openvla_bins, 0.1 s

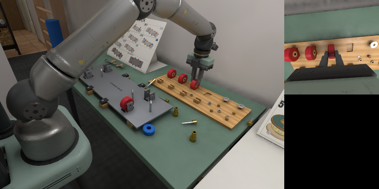R 257 -70 827, -1 84 55, 64 43 -64, 22. Base. Camera 423, 1 -84 -55

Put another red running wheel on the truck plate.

128 124 125 128 128 128 29 128 128 128
